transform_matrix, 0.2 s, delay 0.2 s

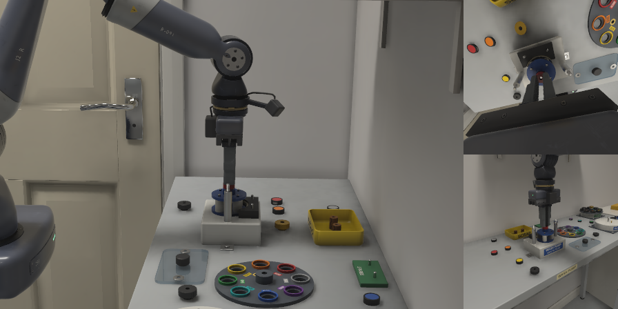R 516 60 961, 0 0 -100, -4 -100 0, 12. Camera 499 -1178 1340, 2 96 -26, 100 -1 1
matrix: 0.999 -0.037 -0.004 0.516 -0.037 -0.999 0.002 0.060 -0.004 -0.002 -1.000 0.961; gripper: 0.012

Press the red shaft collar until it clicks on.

matrix: 0.999 -0.038 -0.010 0.514 -0.038 -0.999 0.003 0.060 -0.010 -0.003 -1.000 0.946
